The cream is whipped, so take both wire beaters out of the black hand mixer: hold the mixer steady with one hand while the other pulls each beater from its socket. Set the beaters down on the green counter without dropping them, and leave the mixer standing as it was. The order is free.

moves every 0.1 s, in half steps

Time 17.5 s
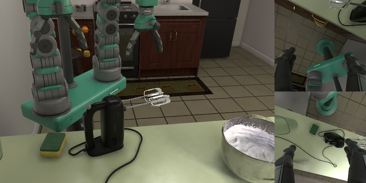C528 R444563437500600500586500551126t500425646i512574647m488574647e417501493 L510588505500600500414500449126t500575645i512426647m488426647e483510561

Lt500499500i500501500m500501500
R503502499500504500500t500506500i500494500m500494500 L500500496499504497500t500494500i500506500m500506500
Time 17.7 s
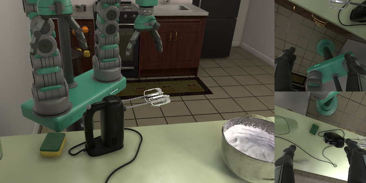C528 R444563437500600500586500551126t500425646i512573647m488573647e417501493 L510588505500600500414500449126t500574646i512427647m488427647e483510561

R507504499503508499500t500512500i500489500m500489500 L498500490500508496500t500488500i500512500m500512500
R514510498507516499500t500511500i500489500m500489500 L495502482497516492500t500488500i500512500m500512500
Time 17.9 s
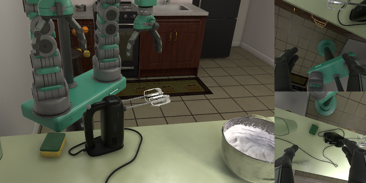C528 R445564437500600501588499547114t500434646i512565647m488565647e417501492 L509588503502600500412502453114t500566646i512435647m488435647e482510561

R521516497511524496500t500504501i500499500m500499500 L492504474496524489500t500490500i500511500m500511500
R526520497512530497500t500510503i500493502m500493502 L488504470495530487500t500493500i500511500m500511500
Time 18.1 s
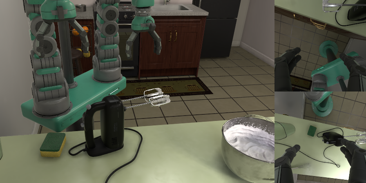C528 R448565437502600506592496538111t500436647i512564647m488564647e419501489 L508588500507600498408505462102t500560646i512441647m488441647e479510560

R529522496513534495500t500500499i500497499m500497499 L487506467496534485500t500495500i500511500m500511500
R529522496513534495500t500500498i500498499m500498499 L489504466494534484500t500495500i500511500m500511500
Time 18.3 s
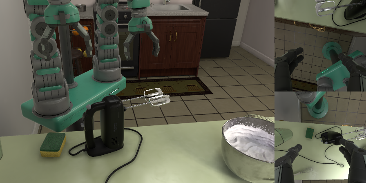C528 R450567436504600509596494529102t500441648i512560648m488560648e420502486 L507588498511599496405509471094t500558646i512447647m488447647e476511559

R529522496513534495500t500498498i500503499m500503499 L491506467494532484500t500494500i500511500m500511500
R529522496513534495500t500510501i500493501m500493501 L489506466494532484500t500493500i500511500m500511500
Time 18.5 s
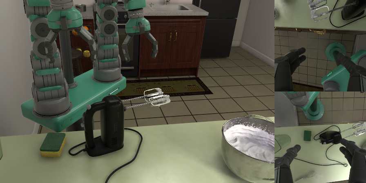C528 R453570436507599513598491516106t500438646i512561647m488561647e421503482 L506589494516598492403514482085t500555646i512453647m488453647e473511558

R529522496513534495500t500501500i500499500m500499500 L490506464494534484500t500492500i500512500m500512500
R529522496512534497500t500505501i500495501m500495501 L489504466494534484500t500491500i500512500m500512500
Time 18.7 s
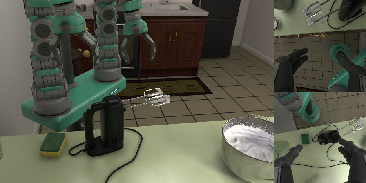C528 R457573436511598518599489499098t500443646i512557647m488557647e422504479 L505590489521597487402521498070t500549646i512462647m488462647e470512557

R529522496512534497500t500495499i500503499m500503499 L489504466494534484500t500491500i500512500m500512500
R529522496511534494500 L489504466494532484500t500491500i500512500m500512500
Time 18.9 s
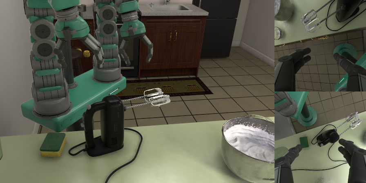C528 R461575435514597521598489486100t500441646i512558647m488558647e423506477 L504590485525595482404527510058t500543646i512469647m488469647e468512557

R529522496511534494500 L491506467494532484500t500491500i500513500m500513500
R529522496513534495500 L489506466494534484500t500489500i500507500m500507500
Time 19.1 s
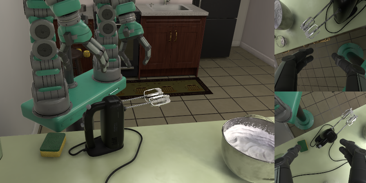C528 R464577435519595523595488473104t500439646i512560647m488560647e422507475 L503591481528593477408533520045t500538646i512476647m488476647e466513557

R529522496513534495500 L488506468496534485500t500488500i500506500m500506500
R529522496513534495500 L489504466494534484500t500487500i500504500m500504500
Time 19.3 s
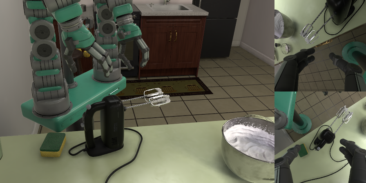C528 R467580434523594525591488460104t500439646i512560647m488560647e423508473 L502591478531591472413539532035t500530646i512478647m488478647e465514557

R529522496513534495500 L491504467494532484500t500493499i500502499m500502499
R526520497511534494500e503510493 L492502470494534484500t500492498i500508498m500508498
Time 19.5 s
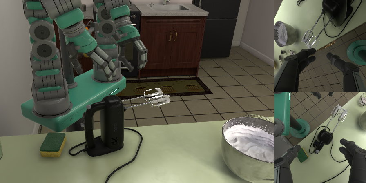C528 R470582434528592527585489448105t500439646i512560647m488560647e423509471 L501592474532589467420544541028t500525646i512480646m488480646e463514557

R521518497511532496500 L492504474493534486500t500496500i500501500m500501500
R516516499512532497500 L494506480493534486500t500496499i500502499m500502499
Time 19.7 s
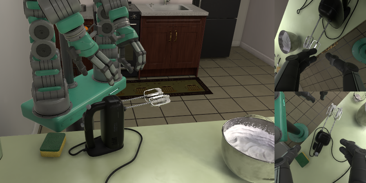C528 R473584434533591527578490438105t500439646i512560647m488560647e423510471 L500592471532586461429549550022t500522645i512483646m488483646e464515557

R514514498513534495500 L495506482494532484500t500489497i500507498m500507498
R517518497511534494500 L495506478494532484500t500499500i500499500m500499500
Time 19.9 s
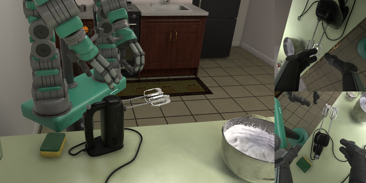C528 R474585433538588527569492428105t500439646i512560647m488560647e422511470 L500593469532583455438555557014t500517644i512486645m488486645e464516559

R521526499513534495500 L495514473496534485500t500501501i500497501m500497501
R518530500512534497500 L498520472496534485500
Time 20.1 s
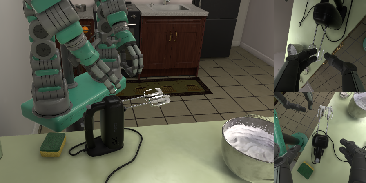C528 R477589433543586527559496420105t500439646i512560647m488560647e421512470 L499595466531581450449558563019t500519645i512483646m488483646e465517559

R514528498511532496500 L501522474494532484500
R507522499509526495500 L501520483495526487500
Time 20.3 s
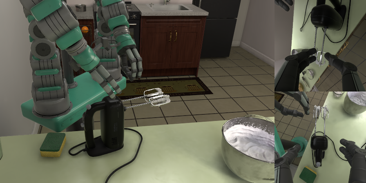C528 R478592433547585525550498413105t500439646i512560647m488560647e421513470 L499597463530578445460563567021t500520645i512482646m488482646e467518559

R502516501505520498500 L502516492497518492500
R499506502503510499500 L501510498497510496500
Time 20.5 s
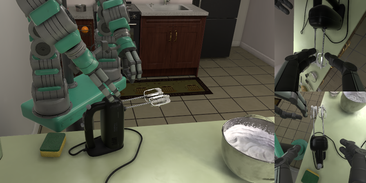C528 R478593433549584524544500410105t500439646i512560647m488560647e420514471 L499598462528577443466564569021t500520645i512482646m488482646e468519559

hold
R500500500500500500500
